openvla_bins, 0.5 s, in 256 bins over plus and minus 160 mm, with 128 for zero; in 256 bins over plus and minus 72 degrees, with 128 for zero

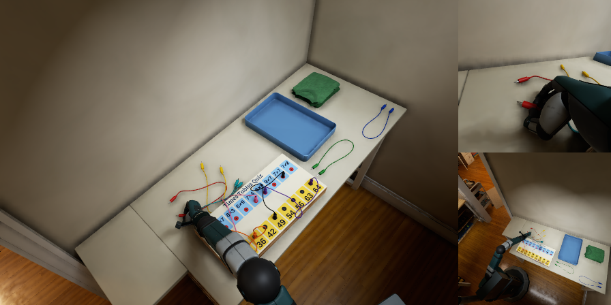R -182 262 1211, -49 51 71, 4 -80 60, 1, tips 19 35 105, 19 58 106, 6 43 72. Base. Camera 1098, -8 -61 -79

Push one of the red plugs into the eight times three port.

126 112 107 128 128 128 1 127 122 132 126 133 132 128 128 124 128 128 128
